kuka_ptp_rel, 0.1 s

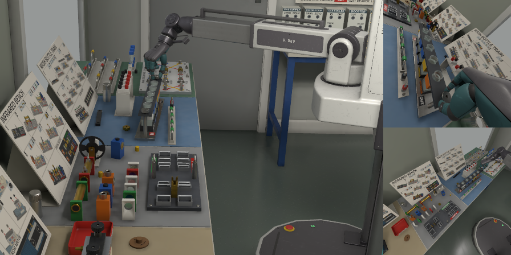R joints 15 88 237 36 -79 -77, 787 -78 116, -1 1 -100, 53 85 0, 4, tips 17 31 122, 16 67 122, 6 34 82, -9 30 75, -17 31 66. Torso joints 640. Base. Camera 61 2127 849, 23 -90 -38, -96 -26 3

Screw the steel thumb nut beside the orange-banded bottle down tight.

PTP_REL {A1 -0.88, A2 -0.13, A3 -21.4, A4 -3.94, A5 6.92, A6 11.94}
GRIP(0.0)
SET_ring({ring_x 0.1, ring_y -0.5, ring_z -1.6})
SET_little({little_x 0.3, little_y -0.3, little_z -0.9})
